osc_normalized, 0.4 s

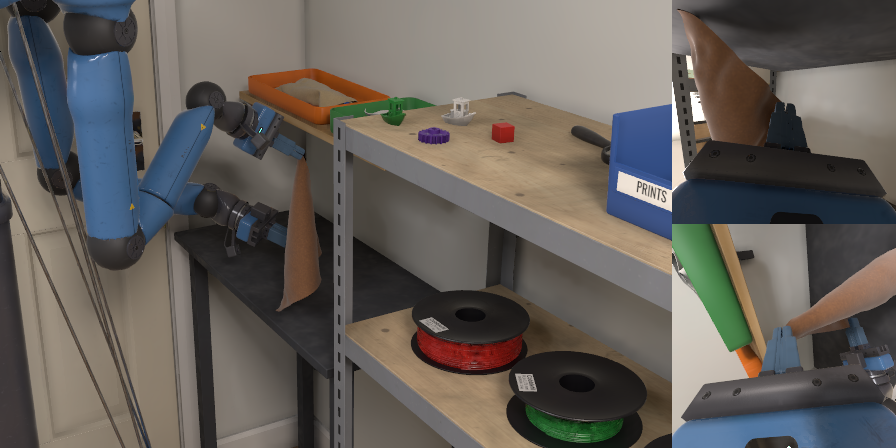R 485 -103 345, 83 0 -56, -56 0 -83, 0. L 526 -20 110, 59 -74 -32, 80 59 12, 2. Base. Camera -367 -1725 899, 47 81 -36, 86 -50 0

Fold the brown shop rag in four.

[-0.013, -0.010, -0.028, 0.006, -0.018, 0.056, 1.00, -0.050, 0.103, 0.076, 0.092, -0.007, 0.080, 1.00, 0.000, 0.000, 0.000]
